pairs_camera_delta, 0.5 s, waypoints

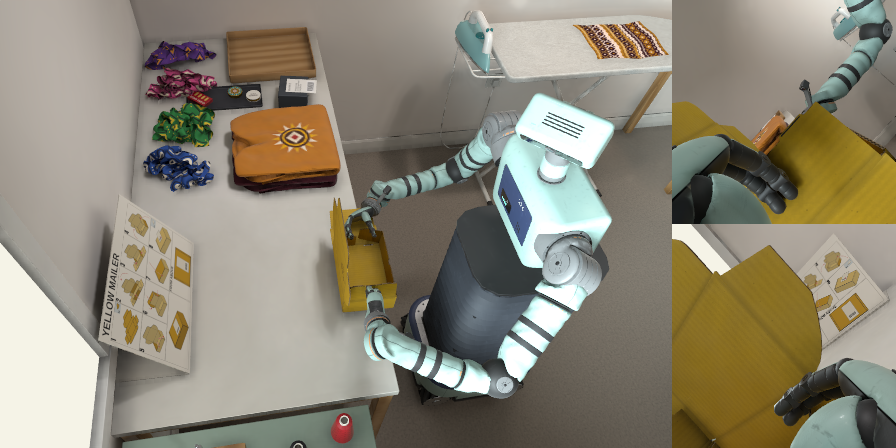R 77 34 1584, 13 78 -61, -99 5 -16, 55, tips 17 2 106, 18 70 106, 7 69 105. L 99 217 1405, -9 20 98, 9 98 -19, 31, tips 12 -17 104, 18 -61 105, 3 -60 105. Base. Camera 1368, 4 -59 -81

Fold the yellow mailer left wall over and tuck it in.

R: position x=-3 y=+5 z=+5 rotation rx=-0.3 ry=+0.0 rz=+0.2 grip=-12 thumb thumb_x=-3 thumb_y=+7 thumb_z=-1 index index_x=+0 index_y=-6 index_z=+0 middle middle_x=-3 middle_y=-4 middle_z=+0 | L: position x=-1 y=+1 z=+0 rotation rx=+0.2 ry=-0.1 rz=-0.1 grip=+1 thumb thumb_x=+0 thumb_y=+0 thumb_z=+0 index index_x=+0 index_y=+0 index_z=+0 middle middle_x=+0 middle_y=-2 middle_z=+1 | base forward=+0 left=+0 turn_left=+0.0
